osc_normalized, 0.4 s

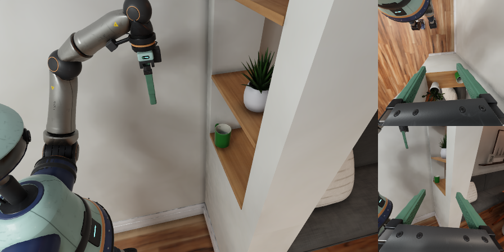R 436 -342 311, 40 90 -16, 90 -42 -11, 80. L 382 232 445, 0 0 -100, 0 100 0, 80. Camera 384 -363 800, 14 75 -65, 98 -21 -4

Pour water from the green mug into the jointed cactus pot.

[0.000, 0.000, 0.178, 0.000, 0.000, 0.000, -1.00, 0.000, -0.001, 0.183, 0.000, 0.000, 0.000, -1.00]
